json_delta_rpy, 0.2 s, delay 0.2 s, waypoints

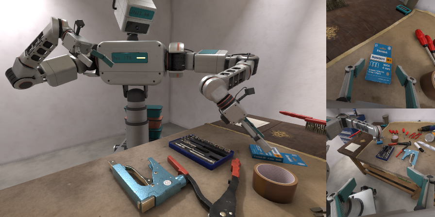R 397 -36 317, 12 79 -60, 99 -15 1, 144. L 514 599 52, 15 69 -70, 98 -21 0, 95. Camera 1098 307 306, -96 -11 -24, -12 99 0

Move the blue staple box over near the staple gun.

{"right": {"position": {"x": 0.0, "y": -0.1, "z": 0.1}}, "left": {"position": {"x": 2.8, "y": 9.1, "z": -25.6}, "rotation": {"roll": -0.1, "pitch": -0.2, "yaw": -0.2}}}
